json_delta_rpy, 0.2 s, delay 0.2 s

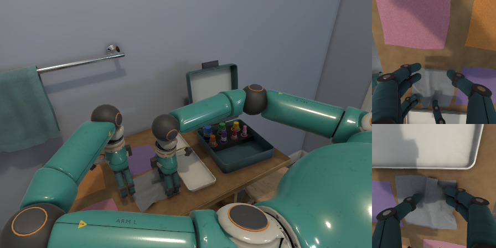R 469 194 21, 16 0 -99, -98 10 -16, 48, tips 0 -34 146, 12 29 146, -12 32 146. L 506 316 59, 1 0 -100, 99 -10 1, 50, tips 0 34 145, 12 -33 146, -12 -33 147. Camera -40 427 593, 71 -45 -54, -56 -83 -5

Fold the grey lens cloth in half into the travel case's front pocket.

{"right": {"position": {"x": -4.7, "y": -2.3, "z": -0.1}, "grip": 0.41, "index": {"index_x": 0.0, "index_y": 1.3, "index_z": -0.1}}, "left": {"position": {"x": 0.0, "y": 0.1, "z": 0.0}}}
